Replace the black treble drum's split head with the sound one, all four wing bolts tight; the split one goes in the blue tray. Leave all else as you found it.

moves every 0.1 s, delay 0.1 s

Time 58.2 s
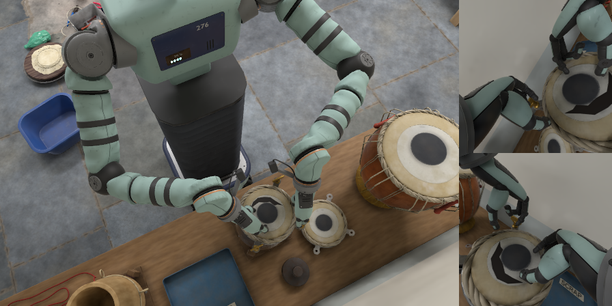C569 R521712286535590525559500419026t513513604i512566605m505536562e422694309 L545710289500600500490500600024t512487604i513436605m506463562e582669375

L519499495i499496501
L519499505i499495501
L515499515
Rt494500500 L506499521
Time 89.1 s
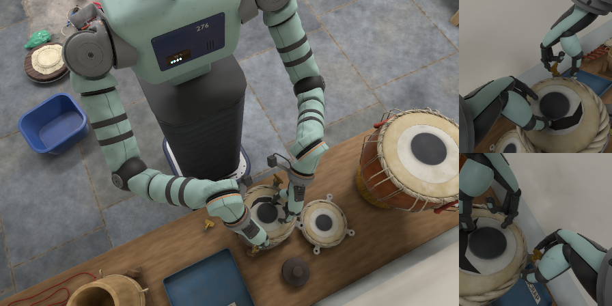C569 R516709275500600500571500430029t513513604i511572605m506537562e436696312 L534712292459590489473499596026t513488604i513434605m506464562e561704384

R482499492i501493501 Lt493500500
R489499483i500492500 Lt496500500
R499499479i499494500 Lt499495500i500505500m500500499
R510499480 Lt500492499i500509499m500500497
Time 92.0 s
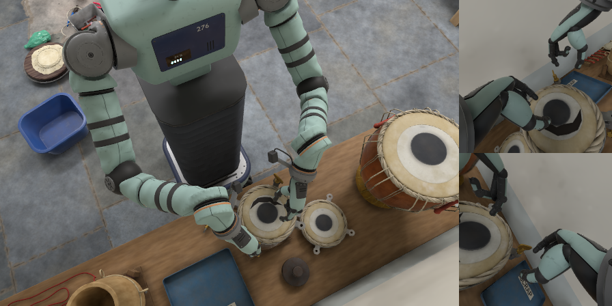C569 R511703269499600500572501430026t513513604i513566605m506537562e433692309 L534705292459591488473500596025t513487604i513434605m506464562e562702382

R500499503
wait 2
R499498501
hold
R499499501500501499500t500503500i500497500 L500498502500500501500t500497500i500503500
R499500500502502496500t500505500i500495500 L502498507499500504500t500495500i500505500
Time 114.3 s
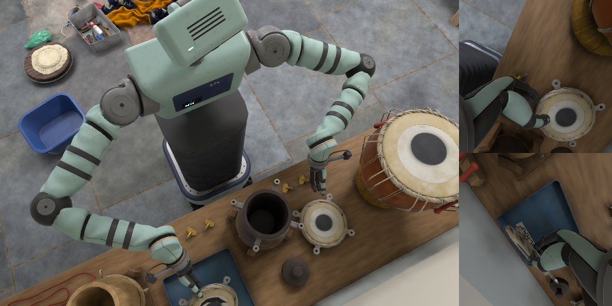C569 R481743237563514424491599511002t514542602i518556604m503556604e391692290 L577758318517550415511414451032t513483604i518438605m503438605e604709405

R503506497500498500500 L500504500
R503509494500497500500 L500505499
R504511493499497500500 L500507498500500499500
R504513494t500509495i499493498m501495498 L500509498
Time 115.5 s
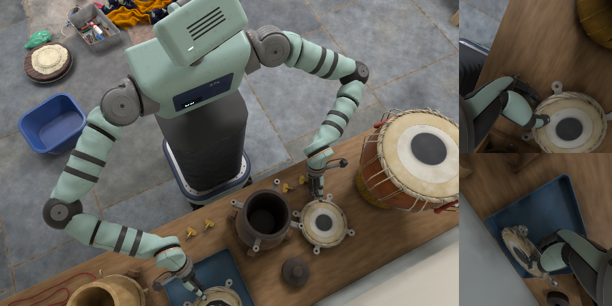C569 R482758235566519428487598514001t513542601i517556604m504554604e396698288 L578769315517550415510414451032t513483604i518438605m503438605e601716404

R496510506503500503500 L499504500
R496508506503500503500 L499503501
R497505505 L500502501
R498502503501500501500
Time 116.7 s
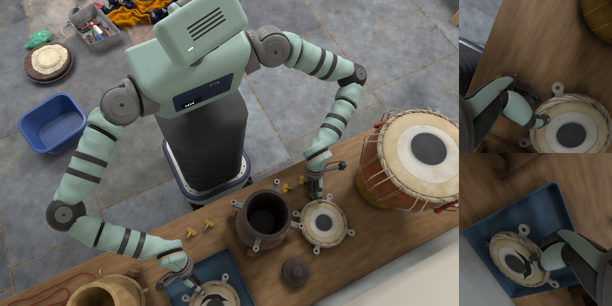C569 R480765238564534431478594525002t513542601i517557604m504555604e398697287 L578773314518550415510414451032t513483604i518438605m503438605e601718403

R500503501507500507500t500499500i500501500m500502500 L500499499
R500504501508500507500t500498500i500502500m500502500 L499499498
R500504501508500507500t500497500i500503500m500504500 L499498498
R500505502508500508500t500482502i500507500m500508501 L500498498
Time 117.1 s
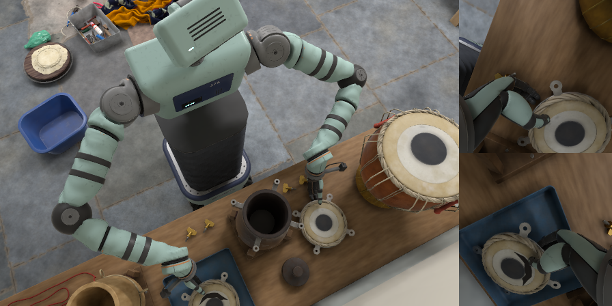C569 R480768238559550436467587537007t513539601i517560605m504557604e403695285 L578773313517550415510414451032t513483604i518438605m503438605e600718402

R499505502508500508500t500482503i500508500m500508501 L501499497
R498506503508500508500t500485502i501508500m500505501 L501499497
R498505503509500509500t500492502i501505501m500501501 L500498497
R498505503509500509500t500496501i501503501 L500498498
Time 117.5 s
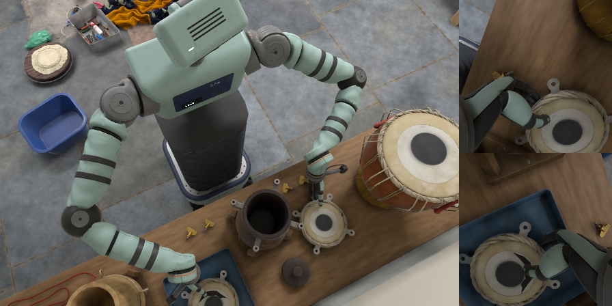C569 R480772239552564444456577547033t513522604i518570605m504566605e409695284 L578773311518550415510414451032t513483604i518438605m503438605e600719401

R498505504508500508500t500497500m499499500 L500499498
R497503504507500506500i500499500 L500499497
R497502505505500505500t500499500 L500498497
R496501505504500504500m500499500 L500498498
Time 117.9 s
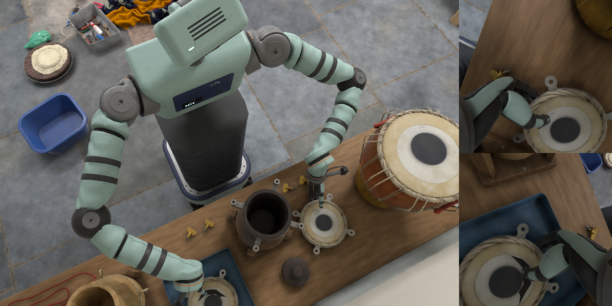C569 R479774240545576452449565555035t512518604i518566605m503565605e415696283 L579773310517550415510414451032t513483604i518438605m503438605e600719400

R496501505504500503500 L500499499
R496501505504500503500i500505500 L500499499
R496501505504500504500 L499498499
R496500505503500504500i500507501 L499498499
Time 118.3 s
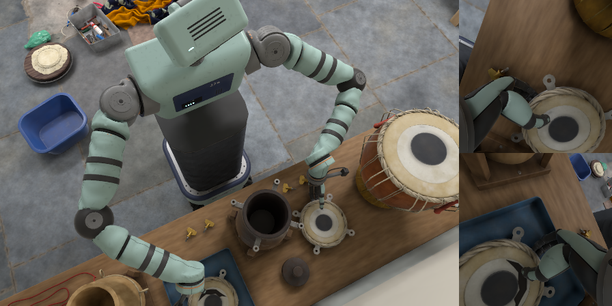C569 R477775242540581457445559559034t512518604i518564605m503564605e417696282 L579773309517550415510414451032t513483604i518438605m503438605e600719399

R495499506i500508501 L500498499
R494499507m500499500
R495499505i500508500m500498500
R497500503m500498500
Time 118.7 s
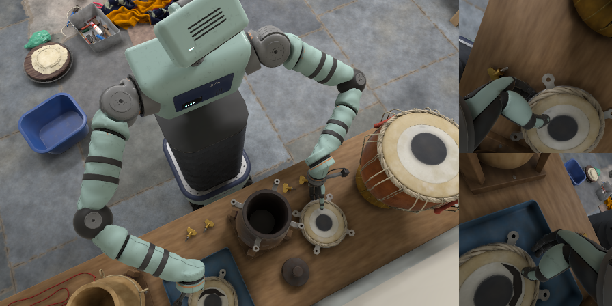C569 R475775245538583459443556560034t512518605i518566605m503562605e417695282 L579773309517550415510414451032t513483604i518438605m503438605e600719399

Ri500508500
hold
R499500501501501499500i500508500 L499498501499500500500t500498500i500502500m500503500
R499497501501504498500 L499497501496500499500t500495500i500504500m500505500
R499494501502509496500i500509500 L499496501494500499500i500504500m500505500
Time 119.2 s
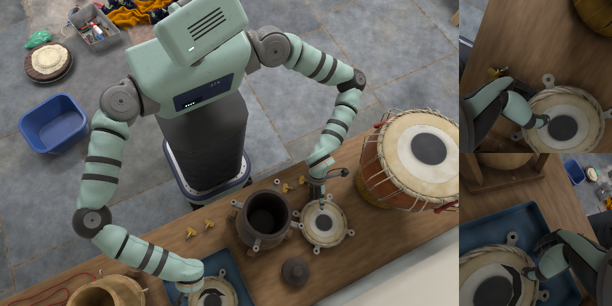C569 R475774245538583459443556561033t512518605i518567605m503560605e416695282 L579773309517550415510413451032t513483604i518438605m503439605e600719399

R499489501504515493500m500501500 L499495501492500499500t500496500i500504500m500505500
R499483501505521490500i500503500 L499495501492500498500t500496500i500504500m500501500
R500479502507527488500i500494500 L498495501492500498500t500496500i500504500
R500478502510530487500i500491500e487491502 L499494501492500498500t500496500i500504500
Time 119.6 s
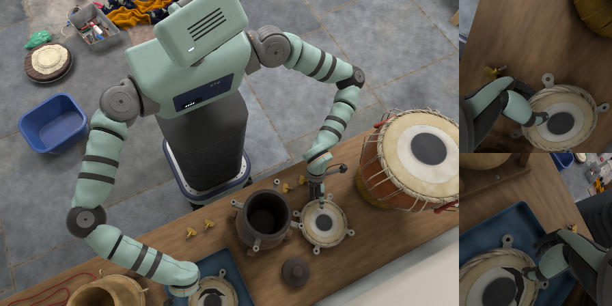C569 R475770245537582455465557574038t512518605i518575605m503561605e412693283 L579771309518540410508408461021t513477604i518443605m503444606e600721403

R501478502512532487500i500490500m500499500 L499495501492500498500t500496500i500499500m500499500
R501479503513533487500i500493500 L499496501492500498500t500496500
R502482506514532488500i500494500 L499495501492500498500t500496500
R504483509514532489500 L499494501492500499500t500496500
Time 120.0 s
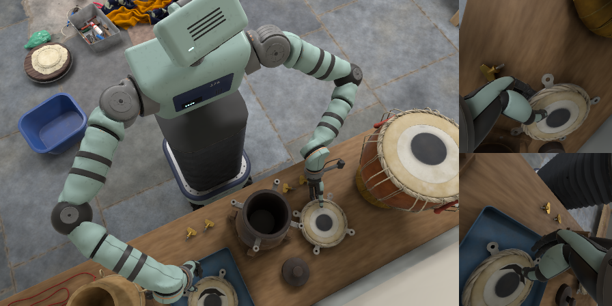C569 R475761246530583453516544588032t512518605i518565605m503561605e405689284 L579769308519528406505404472017t513473604i518443605m503443606e599723407

R504485511515532490500e488494504 L499492501494500499500t500496500
R505487512516531490500e489494504 L500490501495500499500t500496500
R505487512517531490500 L500485500495500499500t500496500
R505487512518531491500 L499481499495500499500t500496500
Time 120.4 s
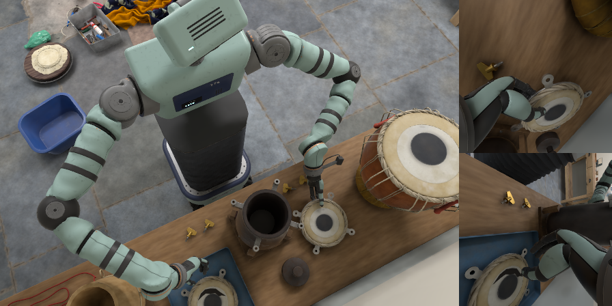C569 R477755249522588459558522578030t512518605i518561605m503560605e398686287 L579767308520520404504402481013t513469605i518442605m503443606e599723410

R504488511518531491500 L500476498495500499500t500498500m500501500
R504489511518530491500 L500472499496500499500t500496498i500504499m500503499
R504489511518530491500e491490505 L500466499497500499500t501491496i500508498m500505499
R503489510518529491500 L500462498t501485493i499512497m500507498
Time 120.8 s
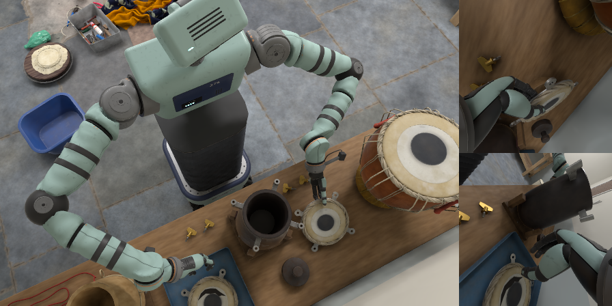C569 R480750255518596477592492538030t512518605i518561605m503560605e392684289 L579756307520512403502401488008t513464604i518443605m503443605e600720411

R503489509516526492500 L500468499i499510497m500505498
R502491508513522494500 L500476500t501488494i499510497m500505498e503491496
R501494506510515495500 L500486500m500505498
R501495504506509497500
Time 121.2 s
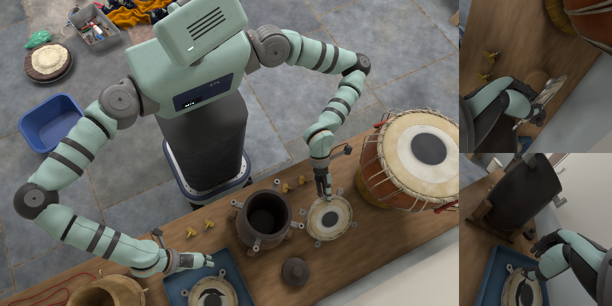C569 R481746259523597492597476495030t512518605i518561605m503560605e389678291 L579743307520511403502401489001t513460602i517447605m503446605e603713409

R501497503503505499500
hold
hold
hold
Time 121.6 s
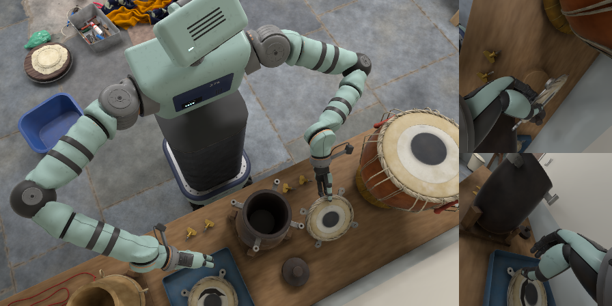C569 R482746260525597496595474484030t512518605i518561605m503560605e389676292 L579742306520511403502401489001t513460602i517447605m503446605e603713409

R499496501 L499496501
R499491501e497503502 L499490501499500500500e500488499
R500484502499500499500e495503504 L499483501e500476499
R499477502e495499505 L499477502e499471500
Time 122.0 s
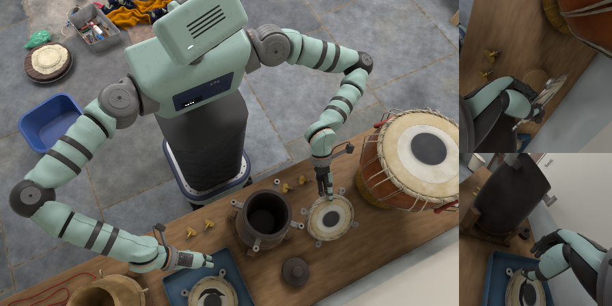C569 R482743260526597496595474484030t512518605i518561605m503560605e388676292 L579739306520510403502401490001t513460602i517447604m503446605e603710409

R499474502e496497505 L499474503e498470499
R500474502e498496505 L500473501499500499500e498470499
R500478501e499494504 L500478500e497474499
R500480500e501493504 L500480501500500500500e497477500
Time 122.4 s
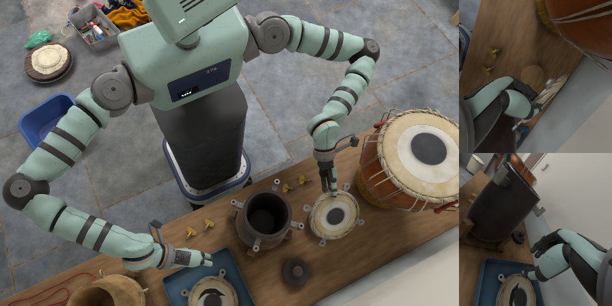C569 R481732261526596495595473484030t512518605i518561605m503560605e385674295 L579728307520509402501400491001t513460602i517447604m503446605e603697410

R500481500e501493504 L500481501e497479500
R500481502e501493504 L499481501e497479499
R499482502e501493504 L499481501e497479499
R499481501e502492504 L499480501e497479500
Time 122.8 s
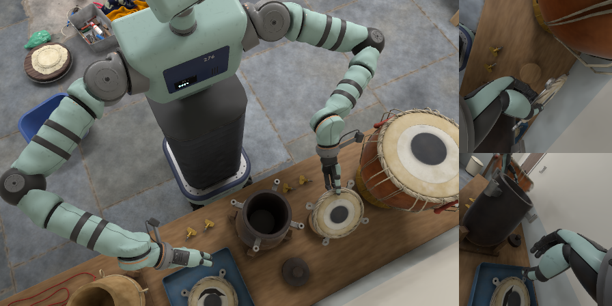C569 R482724261526596495595473484030t512518605i518561605m503560605e385670297 L579720307520509403501400491001t513460602i517447604m503446605e601686410

R500480501e502492504 L499481501e497478500
R500480501e503492504 L500480501e497477499
R500480501e503492504 L500480501e497477499
R500480501e503492504 L500479501500500500500e497476499
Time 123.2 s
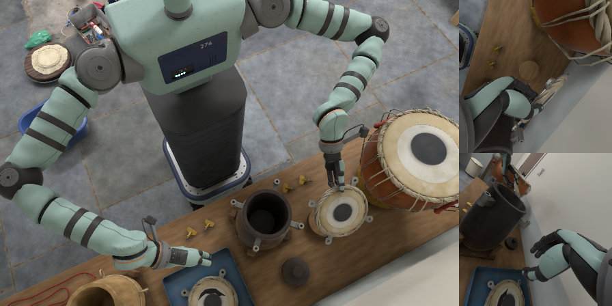C569 R482716261526596495595473484030t512518605i518561605m503560605e385666299 L579713307520509402501400491001t513460602i517447604m503446605e600676410

R499481501e503493504 L500480501e497476499
R499484501500500501500e504495504 L499483501e497478498
R500488501e504499504 L499488501501500500500e497482498
R500494500e503505503 Le499490498
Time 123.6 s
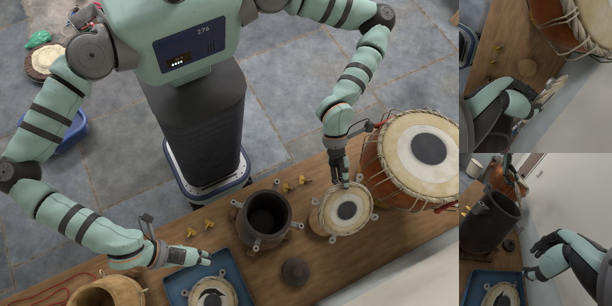C569 R482708261525597496595474485030t512518605i518561605m503560605e386662301 L579704307520510403501400490001t513460602i517447604m503446605e599665410

hold
hold
hold
L500497501
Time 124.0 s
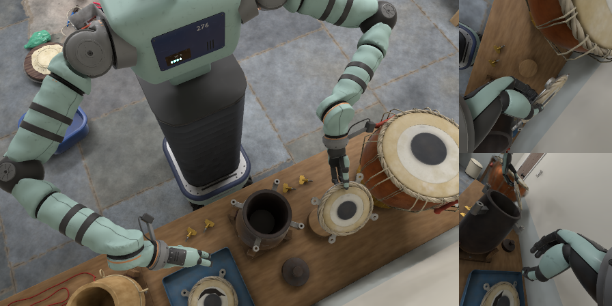C569 R482708260525597496595474484030t512518605i518561605m503560605e387663302 L579704306520511403502401489001t513460602i517447604m503446605e599663410

R499498502
L499493502
L499487501
L499478500
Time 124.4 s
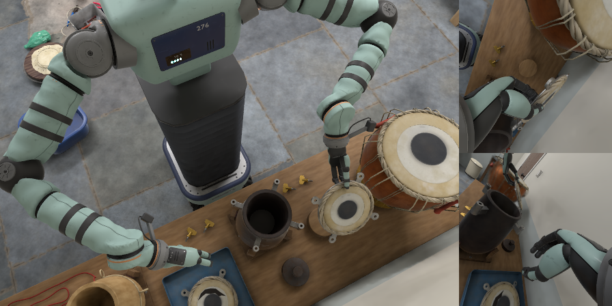C569 R482708260525597495595474484030t512518605i518561605m503560605e386663302 L579703307520511403502401489001t513460602i517447604m503446605e599662410

L497470501
L492465501
L485464499499500500500
L475471498t501489495
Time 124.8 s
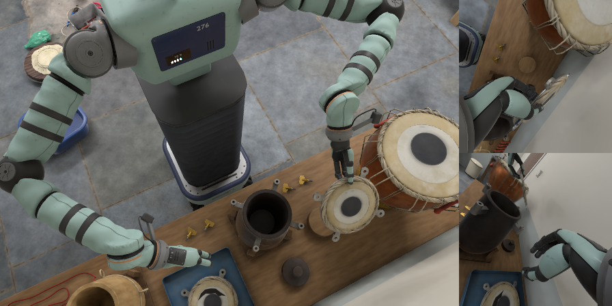C569 R482708260525597495595474484030t512518605i518561605m503560605e386663302 L576690306520511403502401489001t513460602i517447604m503446605e600655409

L466479497498501500500
L460486496497502500500
L457492495497502500500
L455496496496502499500
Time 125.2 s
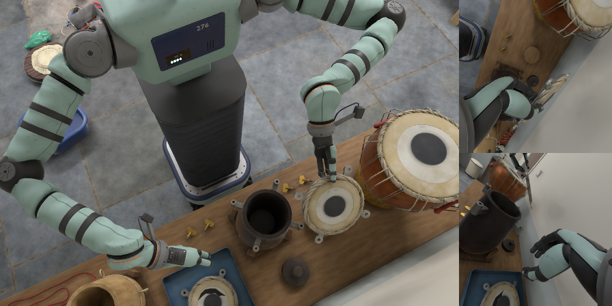C569 R482708260525597495595474484030t512518605i518561605m503560605e386663302 L563683305519509402502400492001t513461602i517447604m503446605e598654401

L454498497495502499500
L455499497495502500500
L457500496496502500500
L462504497496502499500
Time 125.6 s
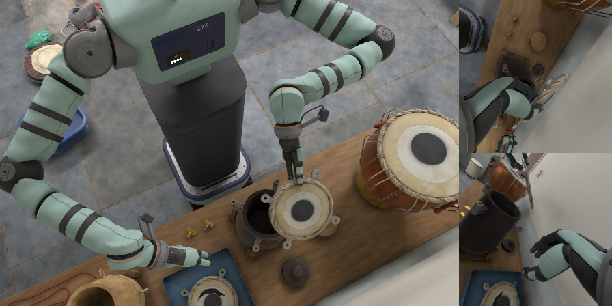C569 R482708260525597495595474484030t512518605i518561605m503560605e386663302 L541682302516502401501400498001t513461602i517447604m503446605e592659387

L468507498497502499500
L476510499
L483512500499501500500
L489510501
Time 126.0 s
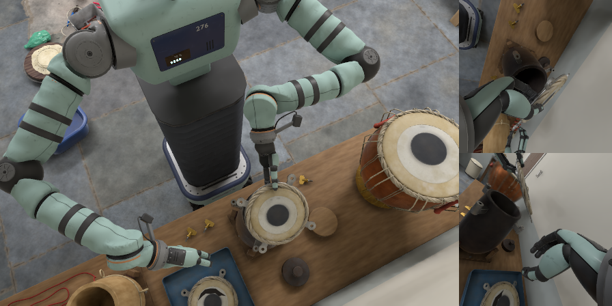C569 R481708260525597496595474484030t512518605i518561605m503560605e386663302 L528687301514499401500400501001t513461602i517447604m503446605e584665376

L494507502
hold
L500499501
hold
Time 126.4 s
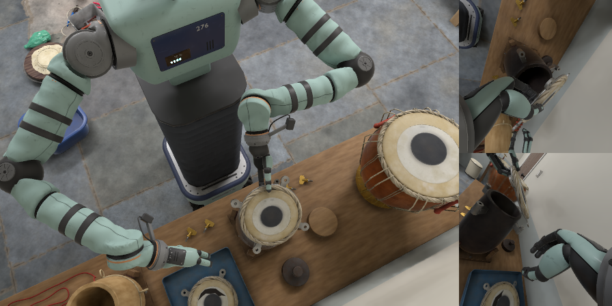C569 R481708260525597495595474484030t512518605i518561605m503560605e386663302 L525690301513498401500400502001t513461602i517447604m503446605e581669375

hold
L500498502
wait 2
L500498503
hold
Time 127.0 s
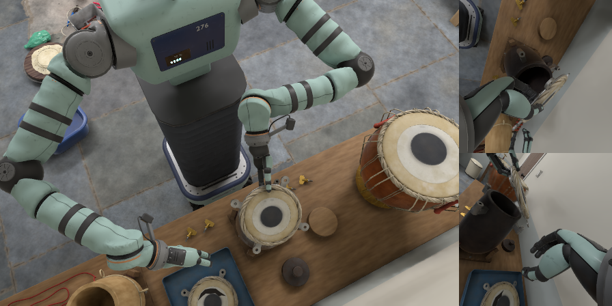C569 R481708260525597496595474484030t512518605i518561605m503560605e386663302 L525690301513499401500400501001t513461602i517447604m503446605e581669375

hold
hold
L500500501
L500502501
L500505501
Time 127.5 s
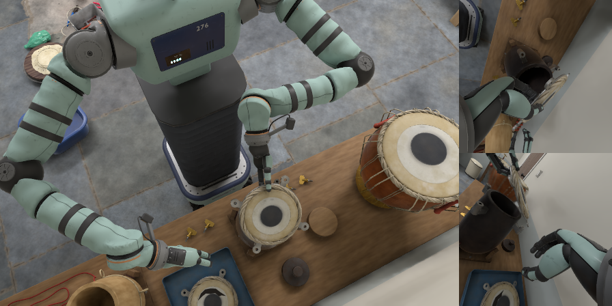C569 R481708260525597495595474484030t512518605i518561605m503560605e386663302 L525690301513498401500400502001t513461602i517447604m503446605e581669375

L500508502
L500509503
L500509503
L500509504
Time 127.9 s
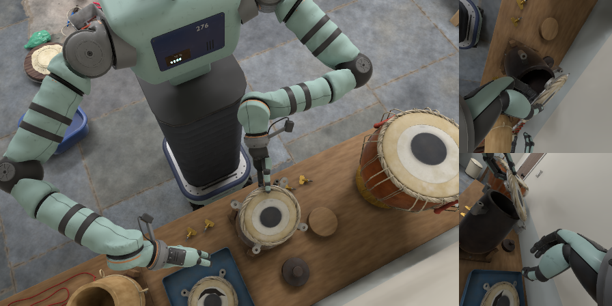C569 R481708260525597496595474484030t512518605i518561605m503560605e386663302 L525694301513498401500400501001t513461602i517447604m503446605e581671376

L499509504
L499508504
L500508505
L500507506501500500500
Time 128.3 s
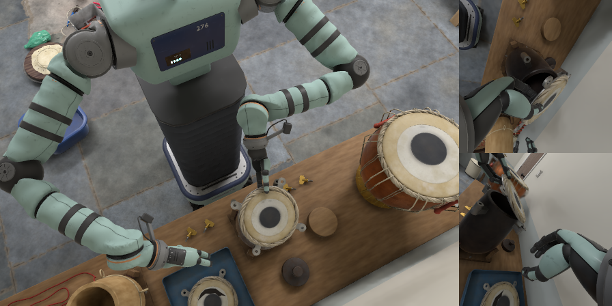C569 R481708260525597495595474484030t512518605i518561605m503560605e386663302 L525698302513498401500400502001t513460602i517447604m503447604e581674377

L499506506502500500500
L499505507503500501500
L499505507504500501500
L499505506504500500500
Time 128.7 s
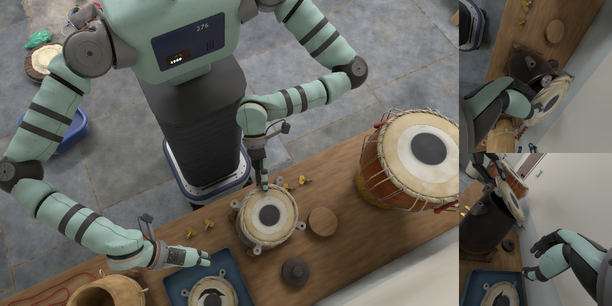C569 R481708260525597496595474484030t512518605i518561605m503560605e386663302 L525702304513501401500400499000t513460602i517447604m503448604e581676378

L499504507504500500500
L499504507504500501500
L500504507504500501500
R500497503500500500500 L500503506504500500500i501510496
